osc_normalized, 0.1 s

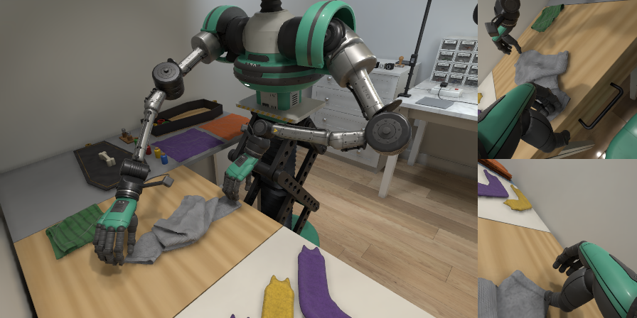R 660 64 799, 30 25 -92, 70 60 39, 41, tips 15 17 125, 21 73 125, 4 73 125, -13 74 122, -28 76 110. L 274 79 790, -7 3 -100, -96 28 7, 42, tips 15 -19 124, 21 -76 125, 4 -77 125, -12 -74 122, -28 -76 109. Base. Camera 772 616 1330, -59 -63 -50, -71 70 -5

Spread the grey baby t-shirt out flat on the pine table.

[-0.019, -0.013, 0.018, -0.027, 0.021, 0.073, 0.11, 0.000, 0.000, 0.000, 0.000, 0.000, 0.000, 0.000, 0.000, 0.000, 0.000, 0.000, 0.000, 0.000, 0.000, 0.000, 0.025, 0.008, 0.020, -0.005, -0.014, -0.080, 0.14, -0.002, 0.032, 0.003, 0.000, -0.009, 0.000, 0.000, 0.000, 0.000, 0.000, -0.009, 0.000, 0.002, -0.014, 0.000, 0.000, 0.000, 0.000]
